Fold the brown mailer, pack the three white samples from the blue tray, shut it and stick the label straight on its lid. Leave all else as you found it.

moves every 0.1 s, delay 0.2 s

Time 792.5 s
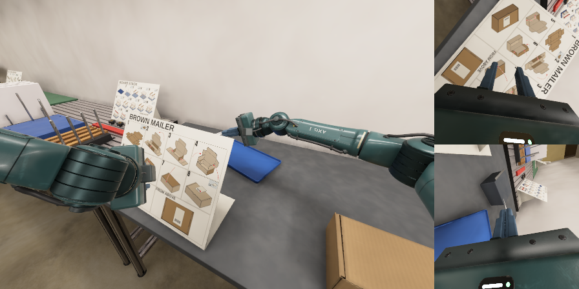C530 R507570391420538547468407519000e603545304 L455570327486567573487426566036e408491263 E489530

B464476422
B463476420
B462475419
B462476418
B463476420
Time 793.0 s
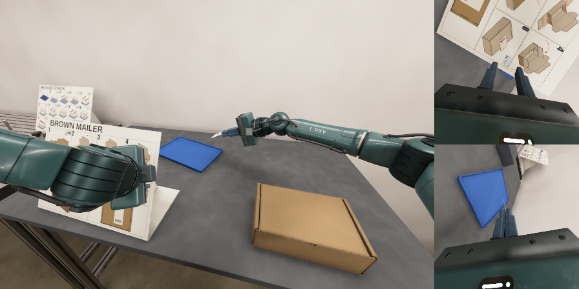C530 R507570391420537547468407519000e603545303 L455570327486567573487426566036e409491264 E489530

B465477423
B468478430
B472481437
B475483444
B479485453
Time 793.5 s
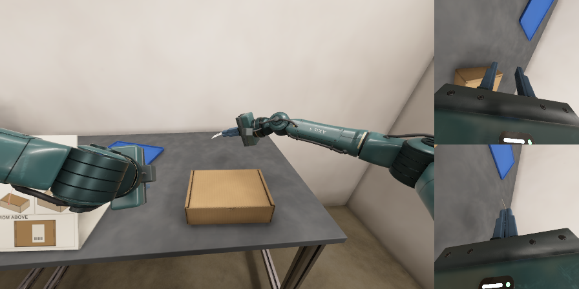C530 R507570391420537547468407519000e602545304 L455570327486567573487426566036e408491263 E489530

B484488464
B489492474
B493496485
hold
hold
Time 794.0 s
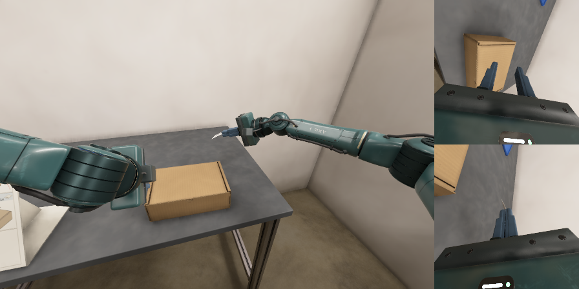C530 R507570391420537546468407519000e599545307 L455570327486567573487426566036e406491263 E489530

hold
hold
hold
hold
hold
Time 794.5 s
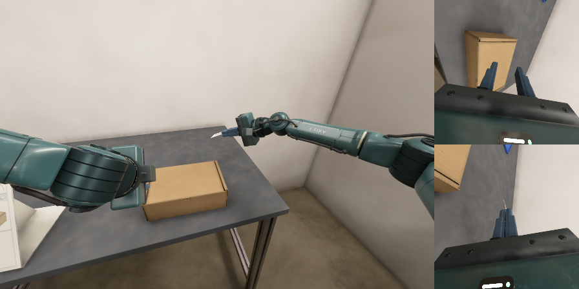C530 R507570391420537546468407519000e599545308 L455570327486567573487426566036e406491262 E489530

R490499480499494504500 L520488498508500502500
R479498461497487509500 L539475496515499503500
R476498451496484511500 L550469495519499504500e558481513
R476498451496484511500 L547471495518499504500
R474497451497483511500 L530482496511499503500
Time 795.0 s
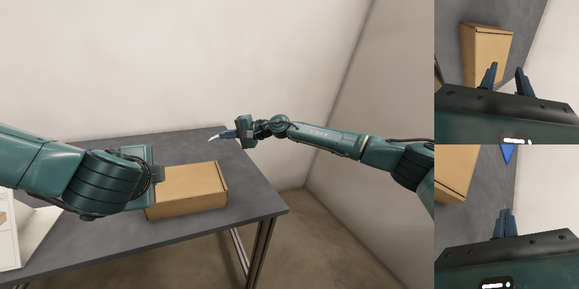C530 R502569384414533539471406518000e601548306 L463565327484559579488419558036e414488265 E489530

R475497451497483512500 L511493499504500501500
R475497451496484512500
R476497451496484511500
R477497451497484511500
R479497455497485510500
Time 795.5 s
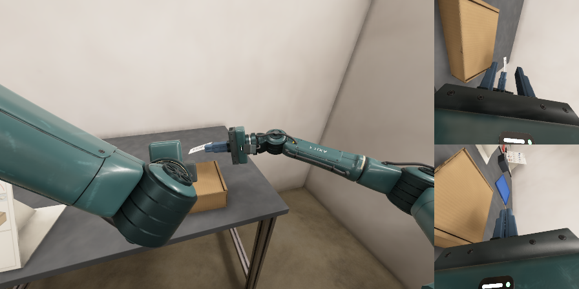C530 R489567356401514507488402518000e601563303 L476557325482544588491410543036e430484267 E489530

R487498471498490507500
R495499489
hold
hold
hold
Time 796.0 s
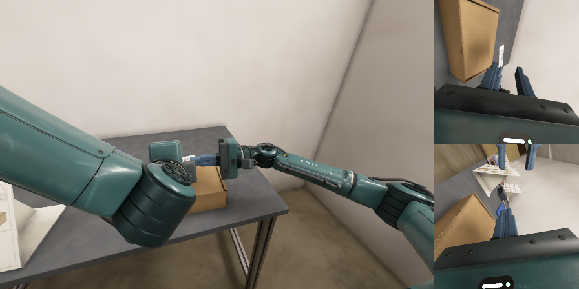C530 R482566341401502490496402520000e599569303 L476557325482544588491410543036e429484267 E489530

hold
R500500501
hold
hold
hold
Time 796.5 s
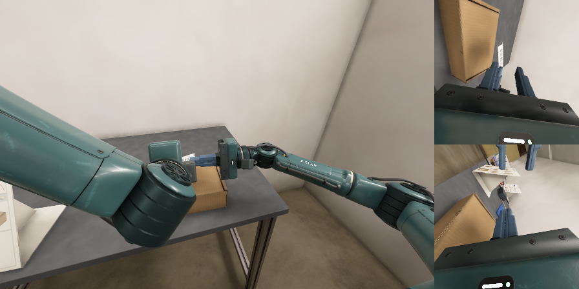C530 R482567341401502490496402520000e598569303 L476557325482544588491410543036e429484267 E489530

L499509505505499501500
L498517511510499502500
L498522514513500503500
L498520514513500503500
L498518514511501502500
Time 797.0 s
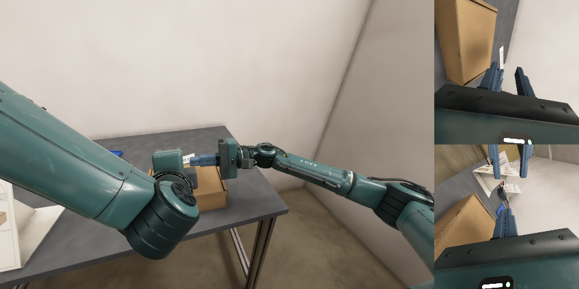C530 R482567341401502490496402520000e598569303 L475563329480533592493406532036e436488274 E489530

L498514515508501501500
L496510516504500501500
L496506517e503505504
L496504517
L497503516500500500500
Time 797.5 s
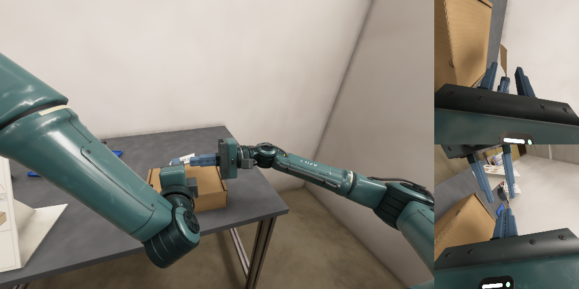C530 R482566341401502490496402520000e598569303 L474569337480521596496402521036e443495281 E489530

L497502510
hold
L500499500
hold
L500500500500500500464
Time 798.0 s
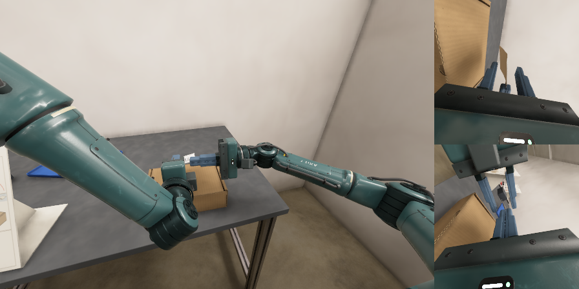C530 R482566341401502490496402520000e598569303 L473570341480521596496402521036e442496282 E489530

L500499500
L500498500
L500497501
hold
L500499500
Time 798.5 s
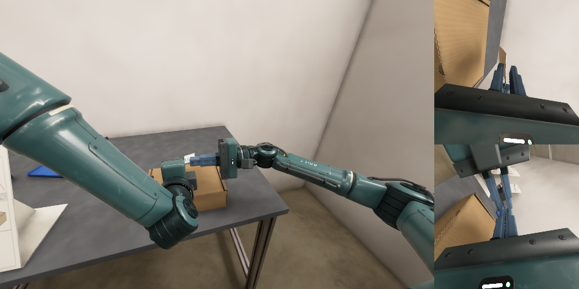C530 R482566341401502490496402520000e598569303 L473570341480521596496402521009e442496281 E489530

hold
hold
R500499501500500500535
hold
hold
hold
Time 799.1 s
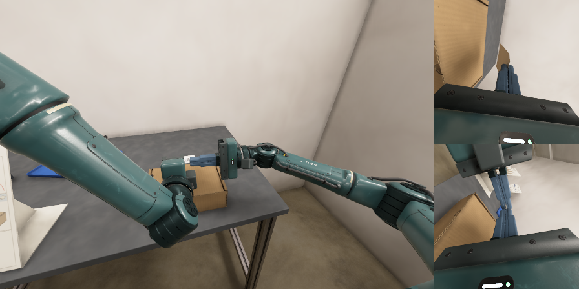C530 R482566341401502490495402520006e598568303 L473569342480521596496402520000e442496281 E489530

R500501500
hold
hold
hold
R502500500
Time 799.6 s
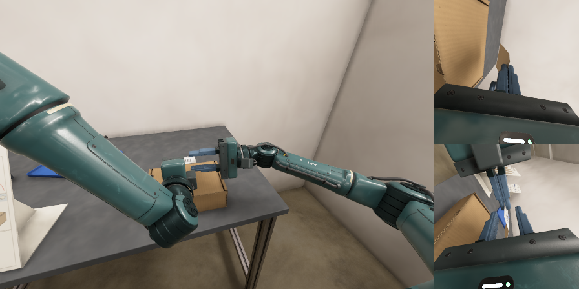C530 R482566341401502490496402520035e598569303 L473569341480521596496402521000e442496281 E489530

R514499502
R526498505500499499500
R527498509501499494500
R519499512503498488500
R507500514505497484500
R499501514505497482500
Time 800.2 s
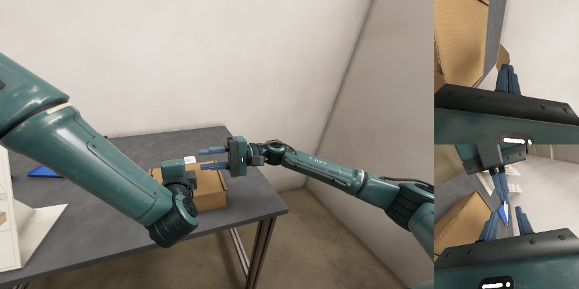C530 R491566343401508489490402519035e603564302 L473569341480521596496402521000e441496281 E489530

R495501514505497481500 L500504500
R494501513505497480500 L500508500501500500500
R494501513505497480500 L500511500
R494500514505497481500 L500511500
R493500513506497481500 L500511499
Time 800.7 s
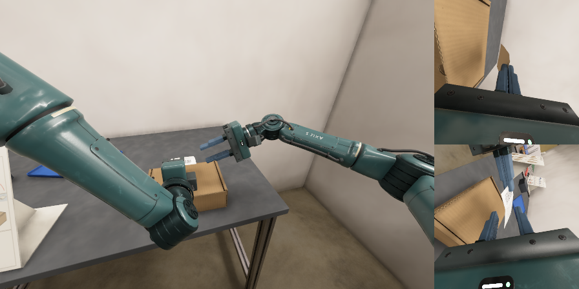C530 R490566350410541485458410509035e595550310 L473571341480520596496402520000e443498283 E489530

R493501512505497481500 L500510499
R493502511505497481500 L500511499
R492503511505498481500 L500511500501500500500
R491503509506497480500e466473507 L500511500
R490504507506497481500 L500510500
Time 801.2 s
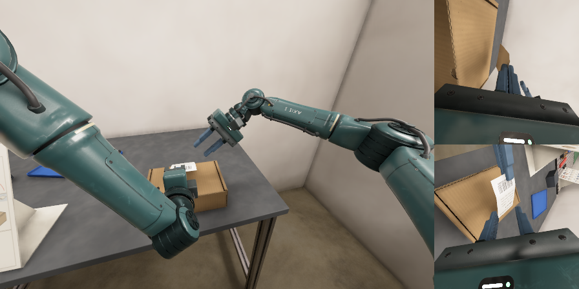C530 R486567356428567485432427499035e583539315 L473576341480520596496402520000e444501285 E489530

R489504506506497481500
R488506505505497481500 L500502500
R487506503505497481500
R486507502505497481500
R486506502506497481500
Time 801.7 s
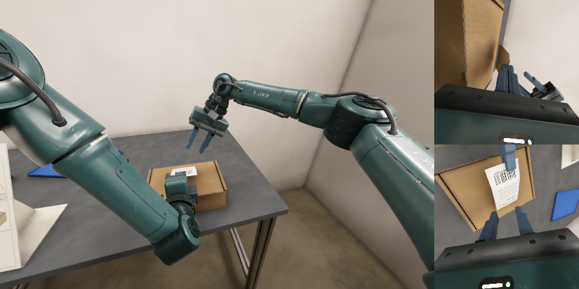C530 R480570360459591490410458488035e559527318 L473580341480519596496402519000e446505287 E489530

R486506503506497481500
R486506503506497481500
R487506503505498482500
R492503501503498488500
R497501500
